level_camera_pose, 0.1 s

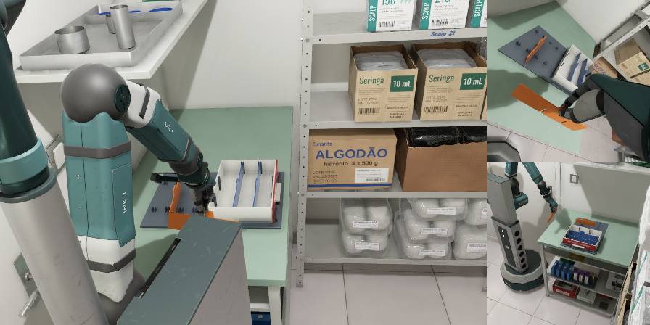R -163 739 955, -4 99 -13, 29 14 95, 0, tips 17 40 124, 19 52 125, 6 45 63. Base. Camera 920, -4 53 85, 100 8 0
R459685489496599487529514595000t500500500i500500500m500500500 B500500500

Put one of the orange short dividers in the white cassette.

Rt503512496i501487494m500500501 B516500483
